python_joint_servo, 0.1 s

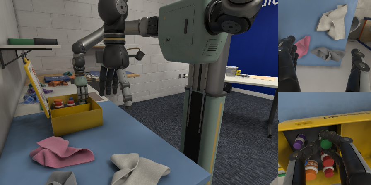R joints 98 62 -125 91 -58 7 28, 504 -427 91, 2 10 -100, -1 100 10, 23, tips 0 -17 145, 23 -2 144, 0 23 147, -23 0 145. L joints 124 28 -127 110 -63 21 77, 507 163 271, -1 1 -100, 0 100 1, 126, tips 0 76 145, 23 -74 147, 0 -74 147, -23 -74 147. Torso joints 771. Base. Camera 676 580 412, -49 -83 -28, -86 51 1
right.servo_j([1.702, 1.089, -2.175, 1.591, -1.019, 0.127, 0.490])
right.gripper.move(0.023)
right.move_thumb(0.000, -0.017, 0.145)
right.move_index(0.023, -0.002, 0.144)
right.move_middle(0.000, 0.023, 0.147)
right.move_ring(-0.023, 0.000, 0.145)
left.servo_j([2.161, 0.497, -2.210, 1.913, -1.099, 0.375, 1.340])
left.gripper.move(0.126)
left.move_thumb(0.000, 0.076, 0.145)
left.move_index(0.023, -0.074, 0.147)
left.move_middle(0.000, -0.074, 0.147)
left.move_ring(-0.023, -0.074, 0.147)
torso.move(0.771)
base.move(0.000, 0.000, 0.000)

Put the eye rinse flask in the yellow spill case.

right.gripper.move(0.024)
right.move_thumb(0.000, -0.019, 0.145)
right.move_index(0.023, -0.001, 0.144)
right.move_middle(0.000, 0.024, 0.147)
